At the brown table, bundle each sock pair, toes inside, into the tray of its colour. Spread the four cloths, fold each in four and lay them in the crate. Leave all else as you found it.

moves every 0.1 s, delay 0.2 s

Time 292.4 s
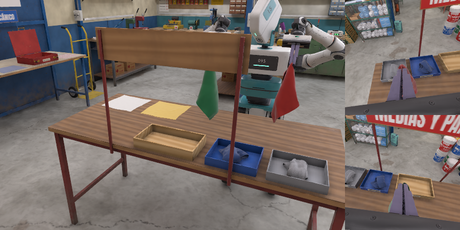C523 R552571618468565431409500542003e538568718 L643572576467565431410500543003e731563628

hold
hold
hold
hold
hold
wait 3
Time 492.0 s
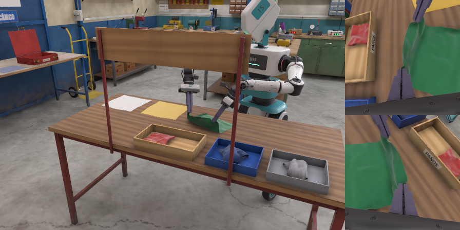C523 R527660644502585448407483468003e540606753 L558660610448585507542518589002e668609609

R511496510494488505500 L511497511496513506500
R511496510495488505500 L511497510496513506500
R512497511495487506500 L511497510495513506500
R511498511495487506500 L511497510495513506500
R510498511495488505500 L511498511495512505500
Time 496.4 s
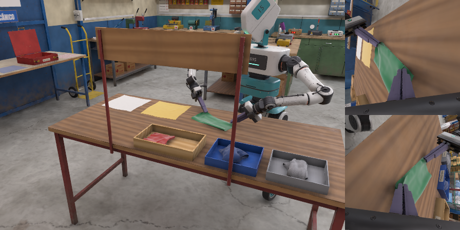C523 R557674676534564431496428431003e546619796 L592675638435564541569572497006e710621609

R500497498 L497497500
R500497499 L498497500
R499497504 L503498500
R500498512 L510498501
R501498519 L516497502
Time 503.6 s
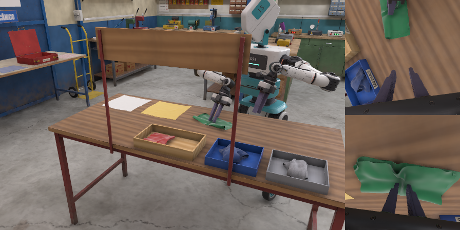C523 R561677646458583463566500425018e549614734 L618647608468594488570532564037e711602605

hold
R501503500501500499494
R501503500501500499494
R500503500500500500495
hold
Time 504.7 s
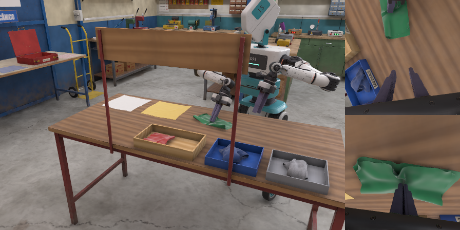C523 R561677646458583463566500425002e549614734 L618647608468594488570532564037e711602605

hold
hold
R500503500500500500510
hold
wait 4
R500503501501499500506
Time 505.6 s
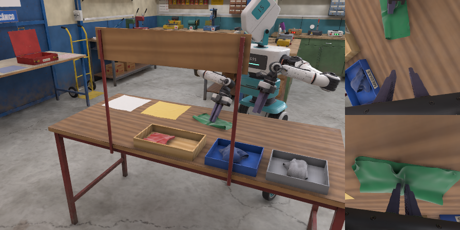C523 R561677646458583463566500425012e549614734 L618647608468594488570532564037e711602605

hold
hold
hold
R500504501500501499507
hold
R500503501
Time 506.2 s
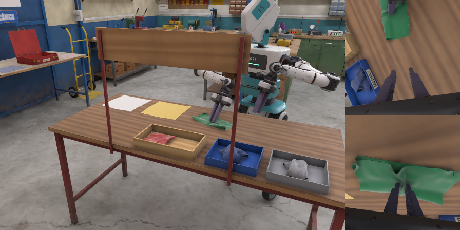C523 R562677646458583462567500426017e549614734 L618647608468594488570532564037e711602605

hold
R500503501501500500506
hold
hold
hold
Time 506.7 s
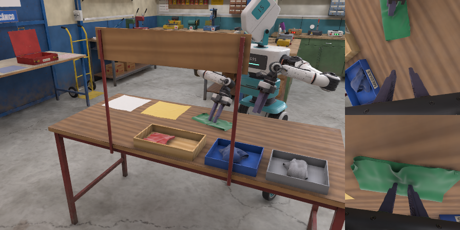C523 R562677646458583463566500425030e549614734 L618647608468594488570532564037e711602605

R500503501501500500506
hold
hold
hold
R499504501500500499507
hold
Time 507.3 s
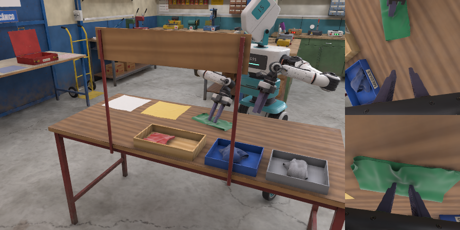C523 R562677646458583463566500425035e550614734 L618647608468594488570532564037e711602605

R499503501
R499503501501500500500
R499503501501500500504
hold
hold
hold
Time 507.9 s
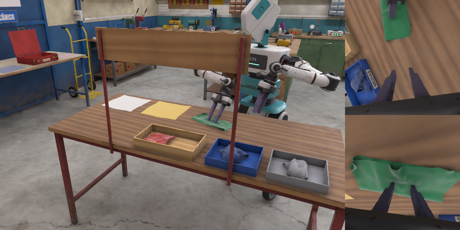C523 R562677646458583462566500425046e549614734 L618647608468594488570532564037e711602605

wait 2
R500501500499500498500
R500502500498499496500
R501502500496499493500
R502501499495499490500
R504500498494499488500
R505500498492498487500
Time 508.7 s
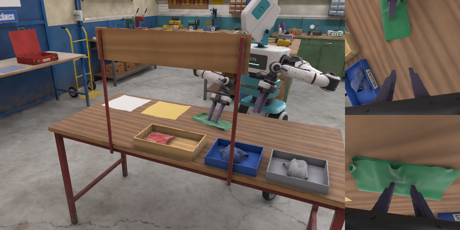C523 R562677646463583459567493426046e548614737 L618647608468594488570532564037e711602605

R504499498491498486500
R504499498492498486500
R505498498492498486500
R505497498492498485500
R504496498492498485500
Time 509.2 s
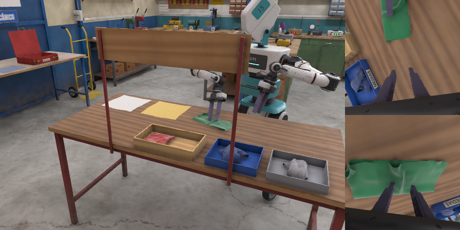C523 R563675645483583447564468431046e544617749 L618647608468594488570532564037e711602605

R503494498491499486500
R503493498491499487500
R503493499493498488500
R501494500498500493500
R499495500504502498500
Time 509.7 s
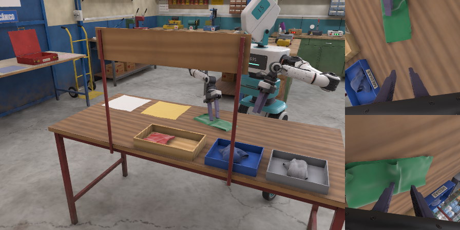C523 R566672643506575434555442440046e543620761 L618647608468594488570532564037e711602605

R499496501509502502500
R497496503513503505497
R495496504514504506500
R495496504514504506500
R495495505514503506500
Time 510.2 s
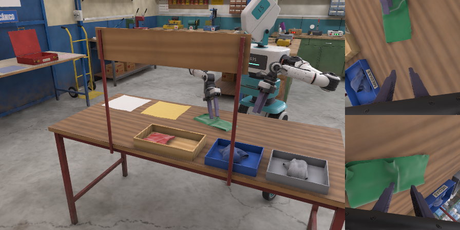C523 R565669644506580441551446433046e542617757 L618647608468594488570532564037e711602605

R494495505514503506500
R494495505514504506500
R493494505514504506500
R493493505514504506500
R493493505514503506500
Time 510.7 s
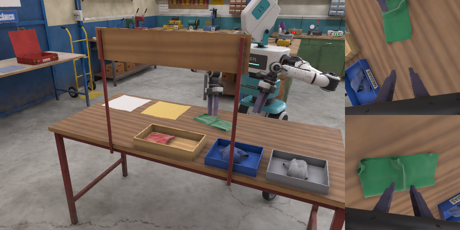C523 R562667647493593464550472418043e544608743 L618647608468594488570532564037e711602605

R494493505512503505500
R495494504510503504500
R496495503508502504500
R497497502506501503500
R498498501503501501500
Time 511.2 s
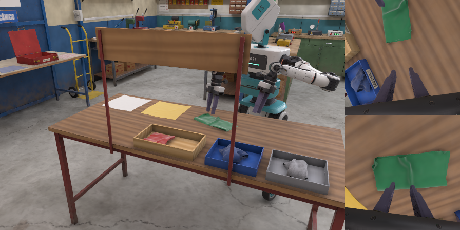C523 R559663649483598488546497411043e549600730 L618647608468594488570532564037e711602605

hold
hold
hold
B500500505
B500500518
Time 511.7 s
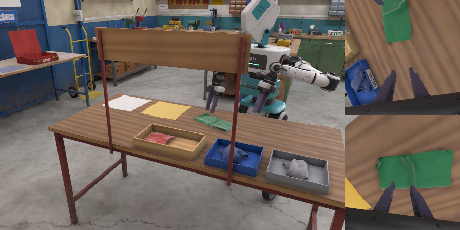C523 R558662650481598494545503411043e551599727 L618647608468594488570532564037e711602605

R501500500 B500500535
R502500499 L501500499 B500500550
L502500499 B500500558
B500500558
R500500500 B500500551
